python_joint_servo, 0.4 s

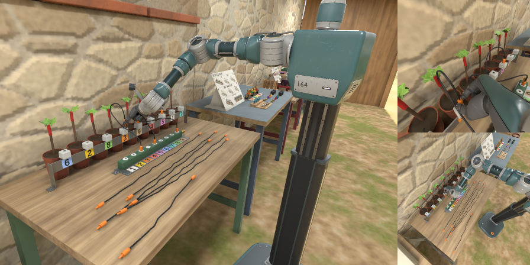R joints 73 86 -113 86 -149 70 4, 377 -703 169, 49 -49 -72, -70 -71 0, 1, tips 16 35 125, 16 58 127, 6 45 63, -10 43 57, -22 42 51. Torso joints 827. Base. Camera 926 284 558, -68 -63 -37, -70 71 6
arm.servo_j([1.279, 1.492, -1.980, 1.503, -2.601, 1.221, 0.063])
arm.gripper.move(0.001)
arm.move_thumb(0.016, 0.035, 0.125)
arm.move_index(0.016, 0.058, 0.127)
arm.move_middle(0.006, 0.045, 0.063)
arm.move_ring(-0.010, 0.043, 0.057)
arm.move_little(-0.022, 0.042, 0.051)
torso.move(0.827)
base.move(0.000, 0.000, 0.000)

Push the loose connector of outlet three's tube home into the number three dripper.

arm.servo_j([1.266, 1.463, -1.982, 1.447, -2.575, 1.187, 0.049])
arm.gripper.move(0.000)
arm.move_thumb(0.018, 0.044, 0.122)
arm.move_index(0.018, 0.047, 0.123)
arm.move_little(-0.022, 0.042, 0.050)
